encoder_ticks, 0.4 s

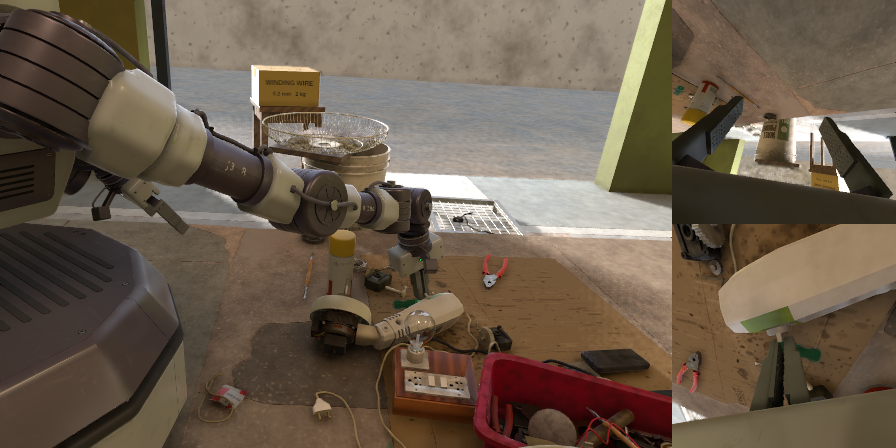R joints 54 11 -5 27 -5 -69 -62, 705 -350 49, 19 -17 -97, -86 44 -25, 5. L joints 10 25 -40 144 0 -106 40, 415 122 194, 61 -3 -79, 11 99 4, 104. Torso joints 23. Camera -155 -673 588, 77 50 -39, 56 -82 6
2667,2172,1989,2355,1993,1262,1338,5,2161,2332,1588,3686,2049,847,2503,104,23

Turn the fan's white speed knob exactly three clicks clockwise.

2556,2182,1957,2557,2036,1254,1392,0,2162,2332,1588,3686,2049,846,2503,104,23
